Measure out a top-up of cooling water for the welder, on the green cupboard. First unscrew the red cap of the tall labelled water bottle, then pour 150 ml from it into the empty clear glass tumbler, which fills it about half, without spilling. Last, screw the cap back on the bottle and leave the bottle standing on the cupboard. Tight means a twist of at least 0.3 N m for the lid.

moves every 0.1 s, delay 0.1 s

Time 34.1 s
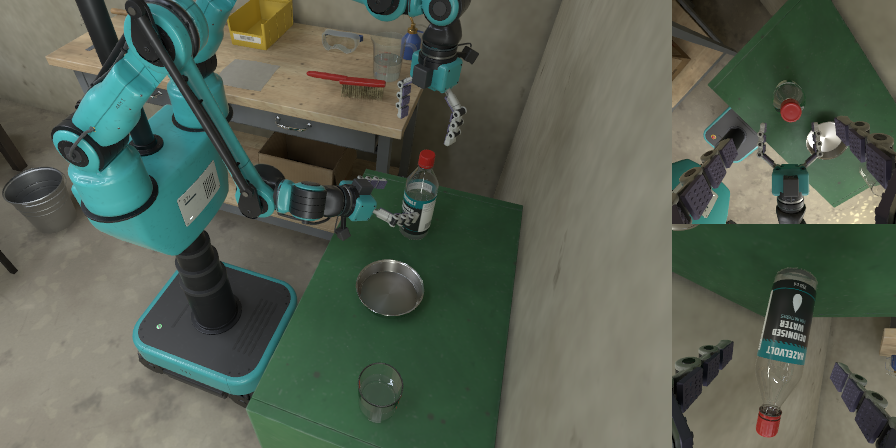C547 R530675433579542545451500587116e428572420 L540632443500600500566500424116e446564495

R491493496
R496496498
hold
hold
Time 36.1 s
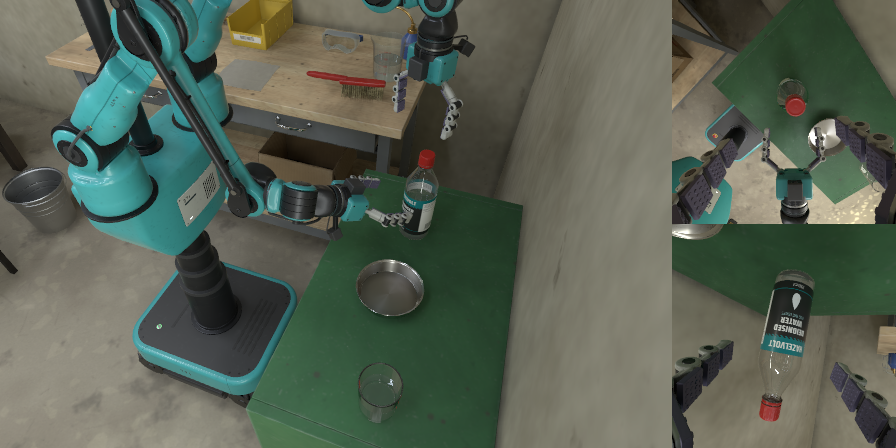C547 R526673431579542545451500587116e425569419 L538630444500600500566500424116e444562496

hold
hold
hold
hold
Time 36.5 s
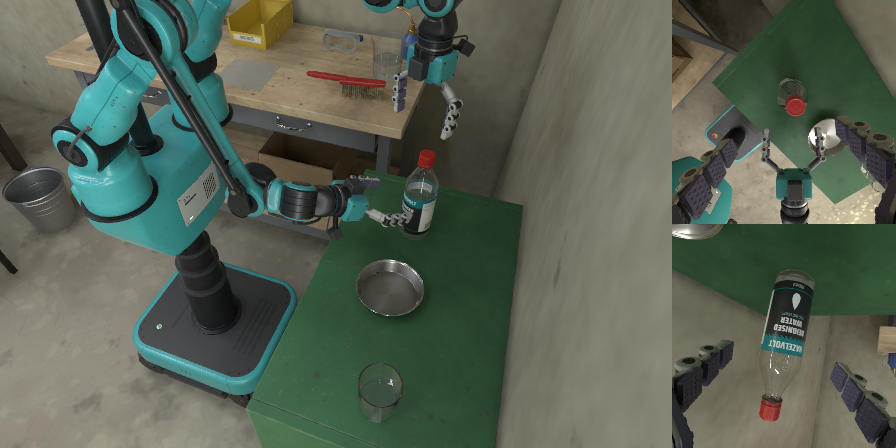C547 R526673431579542545451500587116e425569419 L538630444500600500566500424116e444562496

done
